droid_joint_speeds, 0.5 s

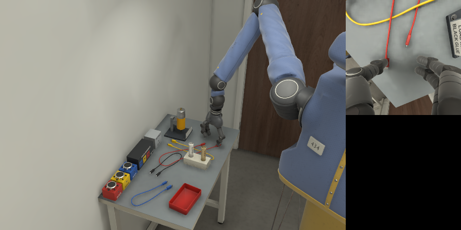R joints 56 135 -118 127 -32 -12 161, -19 -741 31, 1 -8 -100, 0 -100 8, 71, tips 0 -51 176, 15 42 173, -15 42 173. Torso joints 746. Base. Camera 1133 431 1243, -50 -67 -54, -79 61 -2

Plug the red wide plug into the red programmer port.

[0.02, -0.07, -0.05, -0.06, 0.00, 0.12, 0.01, 0.67, 0.000, 0.000, 0.000, 0.000, -0.037, -0.011, 0.000, -0.036, -0.010, -0.002, 0.000, 0.000, 0.000]
